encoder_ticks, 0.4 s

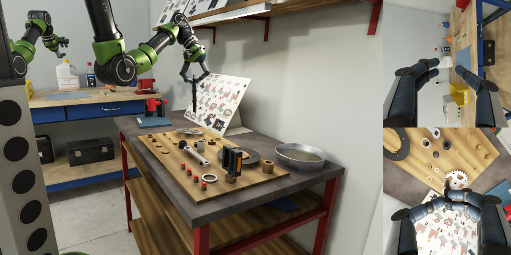R joints 19 5 118 -40 -105 -123, 442 -415 1105, 0 -1 -100, 4 100 -1, 5, tips 0 -11 129, 12 10 130, -12 11 131. L joints 20 8 124 0 -99 0, 611 412 1241, 89 33 -30, -29 -10 -95, 30, tips 0 24 145, 12 -23 146, -12 -23 146. Torso joints 802. Base. Camera -504 -705 1223, 91 29 -30, 31 -95 1
2259,2109,3386,1592,857,646,5,0,-11,129,12,10,130,-12,11,131,2274,2139,3455,2045,919,2047,30,0,24,145,12,-23,146,-12,-23,146,802,0,0,2048

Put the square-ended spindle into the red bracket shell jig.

2087,2172,3334,1586,839,656,0,0,-8,127,12,9,129,-12,8,129,2275,2139,3455,2046,919,2047,30,0,24,145,12,-23,146,-12,-23,146,802,0,0,2048
